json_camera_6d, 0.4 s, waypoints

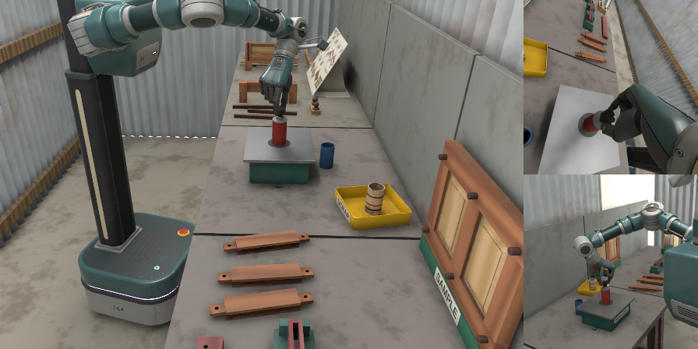R 51 -186 1244, 0 88 48, -45 43 -78, 12, tips 17 28 124, 15 65 125, 7 45 63, -11 43 56, -22 42 51. Base. Camera 634, 1 -87 -48
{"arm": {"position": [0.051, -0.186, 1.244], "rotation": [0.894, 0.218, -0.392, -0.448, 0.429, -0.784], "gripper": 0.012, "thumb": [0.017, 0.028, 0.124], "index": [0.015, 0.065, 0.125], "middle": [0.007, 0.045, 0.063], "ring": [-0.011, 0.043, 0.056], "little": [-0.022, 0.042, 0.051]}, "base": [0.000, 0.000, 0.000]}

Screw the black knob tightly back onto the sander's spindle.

{"arm": {"position": [0.050, -0.187, 1.244], "rotation": [0.893, 0.218, -0.393, -0.449, 0.429, -0.784], "gripper": 0.015, "thumb": [0.016, 0.026, 0.124], "index": [0.015, 0.067, 0.125], "middle": [0.007, 0.045, 0.064], "ring": [-0.010, 0.043, 0.056], "little": [-0.021, 0.042, 0.051]}, "base": [0.000, 0.000, 0.000]}
